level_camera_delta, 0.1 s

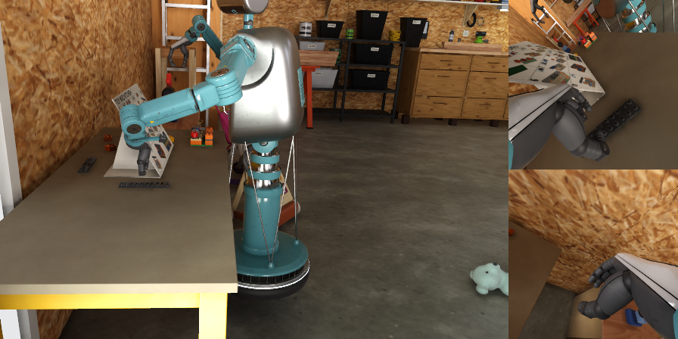R -367 187 2207, 0 100 0, -97 0 25, 40, tips 15 19 124, 21 74 125, 4 74 125. L -330 459 1326, 0 100 0, 11 0 -99, 26, tips 16 -18 106, 17 -75 107, 6 -44 75. Base. Camera 1223, 1 31 95, 100 -5 0

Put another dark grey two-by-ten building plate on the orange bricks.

R500500500500500500501t500499500i500500500m500500500 L500502501499499500501t501500500i500500500m500500500 B500500500
